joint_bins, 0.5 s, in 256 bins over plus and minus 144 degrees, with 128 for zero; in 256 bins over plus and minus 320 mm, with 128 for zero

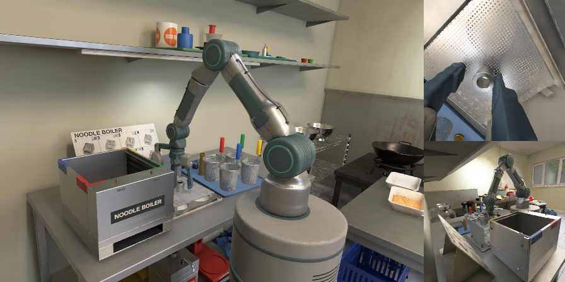R joints -18 40 111 0 28 59, 517 155 65, 0 0 -100, 66 75 0, 56. Torso joints 197. Base. Camera -539 642 602, 82 -51 -27, -51 -86 6

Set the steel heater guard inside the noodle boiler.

128 128 128 128 128 128 77 128 128 128 128
